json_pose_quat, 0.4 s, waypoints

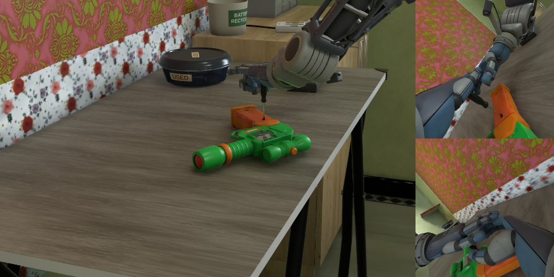R 824 -144 102, -9 99 -10, 99 9 -6, 35, tips 13 15 105, 20 63 105, 5 63 105, -9 34 55. L 829 -122 67, 28 -33 -90, -58 69 -43, 26, tips 47 -87 62, 23 -123 78, 3 -128 85, -15 -122 82. Camera 664 1171 446, 19 -93 -33, -98 -20 -2
{"right": {"position": [0.824, -0.144, 0.102], "rotation": [0.508, -0.517, -0.534, -0.436], "gripper": 0.035, "thumb": [0.013, 0.015, 0.105], "index": [0.020, 0.063, 0.105], "middle": [0.005, 0.063, 0.105], "ring": [-0.009, 0.034, 0.055]}, "left": {"position": [0.829, -0.122, 0.067], "rotation": [0.076, -0.334, 0.917, -0.206], "gripper": 0.026, "thumb": [0.047, -0.087, 0.062], "index": [0.023, -0.123, 0.078], "middle": [0.003, -0.128, 0.085], "ring": [-0.015, -0.122, 0.082]}}

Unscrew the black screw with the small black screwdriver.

{"right": {"position": [0.831, -0.171, 0.101], "rotation": [0.508, -0.517, -0.533, -0.436], "gripper": 0.076, "thumb": [0.013, -0.005, 0.105], "index": [0.019, 0.089, 0.103], "middle": [0.005, 0.084, 0.105]}, "left": {"position": [0.828, -0.121, 0.063], "rotation": [0.075, -0.335, 0.917, -0.204], "gripper": 0.024, "index": [0.023, -0.119, 0.083]}}
